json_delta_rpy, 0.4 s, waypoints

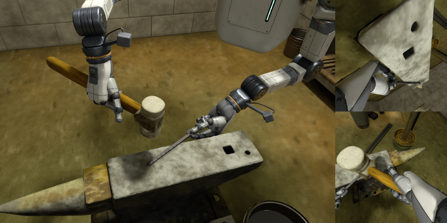R 477 -201 83, -45 33 -83, 88 0 -47, 0, tips 64 96 78, 21 34 77, 5 31 63, -11 29 57, -27 32 62. L 398 -20 -2, 79 -61 4, -5 -1 100, 0, tips 15 -40 124, 24 -53 126, 7 -53 125, -10 -43 56, -22 -41 51. Camera 850 93 539, -64 -29 -71, -47 88 6

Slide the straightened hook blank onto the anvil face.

{"right": {"position": {"x": 1.5, "y": 2.9, "z": 8.8}, "rotation": {"roll": 2.0, "pitch": -1.4, "yaw": 0.1}, "thumb": {"thumb_x": 0.3, "thumb_y": -0.6, "thumb_z": 0.9}, "index": {"index_x": 0.2, "index_y": -3.5, "index_z": -11.1}, "middle": {"middle_x": 0.2, "middle_y": 2.6, "middle_z": -6.2}, "ring": {"ring_x": -0.7, "ring_y": 2.8, "ring_z": -6.8}, "little": {"little_x": -0.5, "little_y": 1.5, "little_z": -3.5}}, "left": {"position": {"x": -1.2, "y": 0.5, "z": 1.2}, "rotation": {"roll": -0.1, "pitch": -0.2, "yaw": 0.0}, "thumb": {"thumb_x": 2.3, "thumb_y": -17.9, "thumb_z": -7.0}, "index": {"index_x": -2.1, "index_y": 9.1, "index_z": -4.4}, "middle": {"middle_x": -1.4, "middle_y": 8.5, "middle_z": -4.0}, "ring": {"ring_x": -0.1, "ring_y": -0.2, "ring_z": -0.2}, "little": {"little_x": 0.4, "little_y": 0.0, "little_z": 0.0}}}
